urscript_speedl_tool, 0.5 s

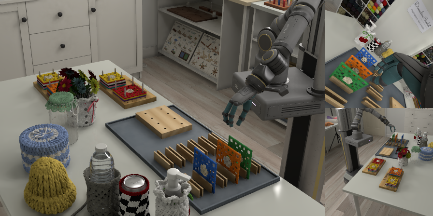R 227 662 1217, -18 98 -10, -84 -21 -50, 20, tips 13 23 105, 18 56 106, 4 56 106. Base. Camera 828, 1 45 89, 100 -1 0

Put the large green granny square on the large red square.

speedl(in_tool([0.040, -0.010, 0.054, -0.01, 0.01, -0.01]), a=5)
rq_move(193)
set_thumb([0.000, 0.000, 0.000])
set_index([0.000, 0.000, 0.000])
set_middle([0.000, 0.000, 0.000])
set_base([0.000, 0.000, 0.000])
